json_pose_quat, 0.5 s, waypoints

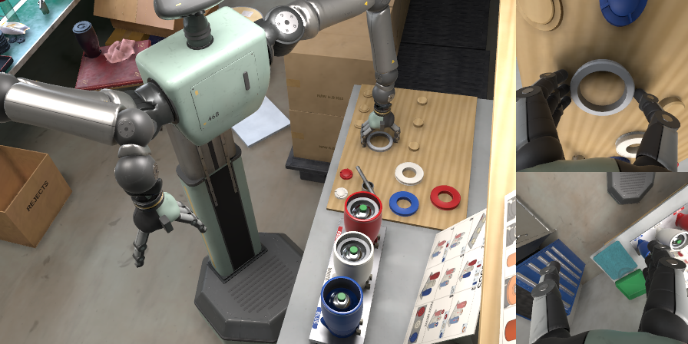R 383 -349 1368, -1 0 -100, 0 100 0, 126, tips 0 -75 145, 23 74 147, 0 74 147, -23 74 147. L 160 579 811, 0 -1 -100, 70 72 0, 98, tips 0 59 145, 23 -57 146, 0 -57 147, -23 -57 147. Base. Camera 1053 -482 2300, -56 32 -76, 62 78 -12
{"right": {"position": [0.383, -0.349, 1.368], "rotation": [0.005, 0.000, -1.000, 0.002], "gripper": 0.126, "thumb": [0.000, -0.075, 0.145], "index": [0.023, 0.074, 0.147], "middle": [0.000, 0.074, 0.147], "ring": [-0.023, 0.074, 0.147]}, "left": {"position": [0.160, 0.579, 0.811], "rotation": [0.003, 0.376, 0.927, -0.003], "gripper": 0.098, "thumb": [0.000, 0.059, 0.145], "index": [0.023, -0.057, 0.146], "middle": [0.000, -0.057, 0.147], "ring": [-0.023, -0.057, 0.147]}, "base": [0.000, 0.000, 0.000]}

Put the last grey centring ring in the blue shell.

{"right": {"rotation": [0.001, 0.000, -1.000, 0.000]}, "left": {"position": [0.160, 0.579, 0.810], "gripper": 0.079, "thumb": [0.000, 0.050, 0.147], "index": [0.023, -0.048, 0.148], "middle": [0.000, -0.050, 0.147], "ring": [-0.023, -0.049, 0.148]}, "base": [0.000, -0.001, -0.001]}
